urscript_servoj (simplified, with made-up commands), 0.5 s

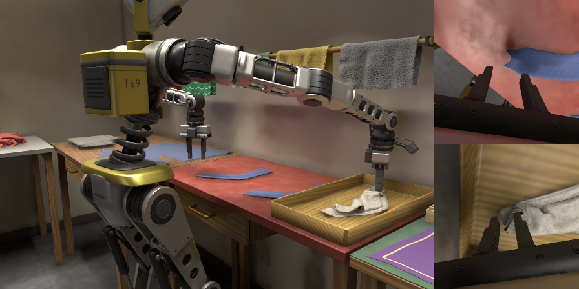R joints 72 44 -100 28 -73 65 -124, 532 -506 795, 7 2 -100, -96 -27 -7, 24. L joints 74 38 -99 119 -111 81 -73, 333 108 842, 0 0 -100, 38 -92 0, 45. Torso joints 425. Base. Camera -580 -852 1130, 72 67 -18, 68 -73 -2
right: servoj([1.2624, 0.7632, -1.7513, 0.4948, -1.2767, 1.1326, -2.1578])
right: rq_move(200)
left: servoj([1.2833, 0.6567, -1.7213, 2.0831, -1.9366, 1.4053, -1.2739])
left: rq_move(150)
set_torso([0.425])
set_base([0.000, 0.000, 0.0000])

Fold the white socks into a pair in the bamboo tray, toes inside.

right: servoj([1.2325, 0.5877, -1.7133, 0.1674, -1.2341, 1.1881, -2.3093])
left: servoj([1.2804, 0.6559, -1.7234, 2.0810, -1.9405, 1.4028, -1.2740])
set_torso([0.426])
set_base([0.000, 0.000, -0.0003])
